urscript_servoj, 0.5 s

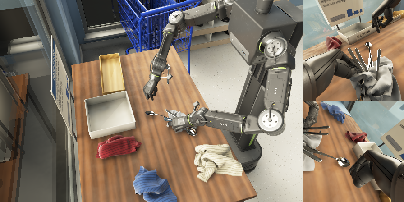R joints 71 24 -99 77 59 -36 34, 583 -19 875, -4 6 -100, 81 58 0, 0, tips 18 37 67, 15 40 104, 5 36 62, -9 34 55, -19 32 51. L joints 39 55 -71 100 47 -28 52, 500 169 852, -5 -42 -91, -99 17 -2, 0, tips 13 -37 103, 19 -42 106, 3 -37 105, -11 -38 102, -23 -39 91. Torso joints 796. Base. Camera 789 919 1906, -14 -66 -74, -97 24 -3
servoj([1.2335, 0.4210, -1.7201, 1.3498, 1.0254, -0.6228, 0.5864]) # right
rq_move(255) # right
set_thumb([0.018, 0.037, 0.067]) # right
set_index([0.015, 0.040, 0.104]) # right
set_middle([0.005, 0.036, 0.062]) # right
set_ring([-0.009, 0.034, 0.055]) # right
set_little([-0.019, 0.032, 0.051]) # right
servoj([0.6888, 0.9636, -1.2383, 1.7527, 0.8154, -0.4903, 0.9049]) # left
rq_move(255) # left
set_thumb([0.013, -0.037, 0.103]) # left
set_index([0.019, -0.042, 0.106]) # left
set_middle([0.003, -0.037, 0.105]) # left
set_ring([-0.011, -0.038, 0.102]) # left
set_little([-0.023, -0.039, 0.091]) # left
set_torso([0.796])
set_base([0.000, 0.000, 0.0000])

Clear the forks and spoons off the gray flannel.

servoj([1.2376, 0.3637, -1.7310, 1.2868, 1.0290, -0.6111, 0.5953]) # right
set_thumb([0.018, 0.038, 0.068]) # right
set_index([0.014, 0.039, 0.105]) # right
set_middle([0.005, 0.036, 0.063]) # right
set_little([-0.019, 0.032, 0.050]) # right
servoj([0.6897, 0.9649, -1.2391, 1.7534, 0.8184, -0.4892, 0.9029]) # left
set_thumb([0.018, -0.068, 0.083]) # left
set_index([0.015, -0.019, 0.093]) # left
set_middle([0.005, -0.027, 0.099]) # left
set_ring([-0.011, -0.039, 0.102]) # left
set_base([0.000, 0.000, -0.0002])
